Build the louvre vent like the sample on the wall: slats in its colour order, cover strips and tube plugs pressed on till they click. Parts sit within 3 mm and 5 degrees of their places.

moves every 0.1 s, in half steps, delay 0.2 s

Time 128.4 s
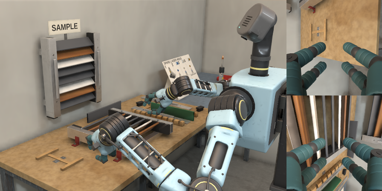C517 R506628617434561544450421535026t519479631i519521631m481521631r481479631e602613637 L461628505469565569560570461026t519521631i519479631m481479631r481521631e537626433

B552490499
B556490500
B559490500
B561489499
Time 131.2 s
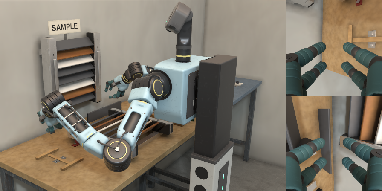C517 R461628676441570540443428540026t519478631i519521631m481521631r481479631e556611694 L405628560470565569560570460026t519521631i519479631m481479631r481521631e481626488

R503536609477502465500
R463544613480502472500
R436548611484502476500e447488492
R429548607485500479500
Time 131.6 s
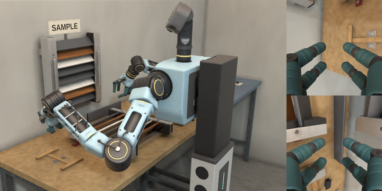C517 R466634691456584531431446548027t519478631i519521631m481521631r481479631e560608697 L405628560470565569560570460026t519521631i519479631m481479631r481521631e481626488

R435544594488500481500
R447534578490500485500
R465522551
hold
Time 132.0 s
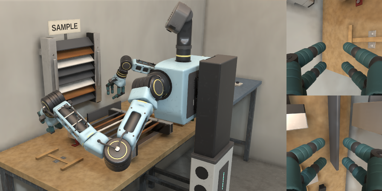C517 R455641707466591523426459552027t519478631i519521631m481521631r481479631e549607694 L405628560470565569560570460026t519521631i519479631m481479631r481521631e481626488

hold
R501500503
hold
hold
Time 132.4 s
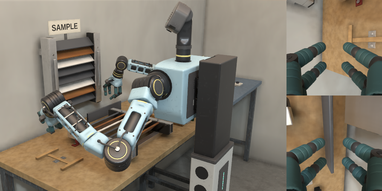C517 R453642710467592523425460553027t519478631i519521631m481521631r481479631e546606693 L405628560470565569560570460026t519521631i519479631m481479631r481521631e481626488

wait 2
R497516505
R489534510
R482556515
R476568516
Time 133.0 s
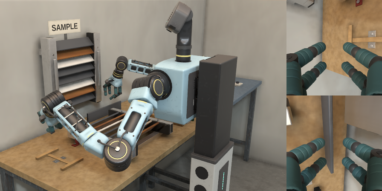C517 R452644710467592523425460553027t519478631i519521631m481521631r481479631e545607693 L405628560470565569560570460026t519521631i519479631m481479631r481521631e481626488

R482570515
R487566511
R494556506
R499548502
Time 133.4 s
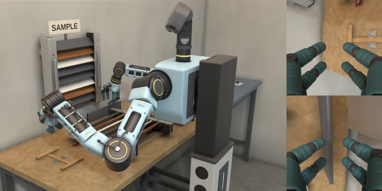C517 R449654713468592523425461553027t519478631i519521631m481521631r481479631e542609690 L405628560470565569560570460026t519521631i519479631m481479631r481521631e481626488

R502540501
R503534499
R503522499
R503512499
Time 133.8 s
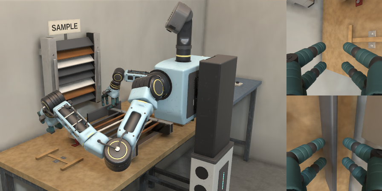C517 R448662714467592523425460553027t519478631i519521631m481521631r481479631e542612688 L405628560470565569560570460026t519521631i519479631m481479631r481521631e481626488

hold
Rt500504500i500495500m500495500r500504500
hold
Rt500504500i500495500m500495500r500504500
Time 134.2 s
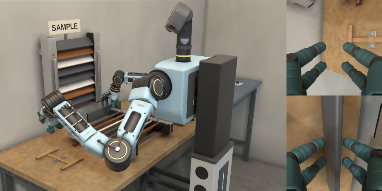C517 R448664713467592523425460553026t519478631i519521631m481521631r481479631e542613688 L405628560470565569560570460026t519521631i519479631m481479631r481521631e481626488

Rt500504500i500495500m500495500r500504500
Rt500504500i500495500m500495500r500504500
Rt500504500i500495500m500495500r500504500
Rt500504500i500495500m500495500r500504500
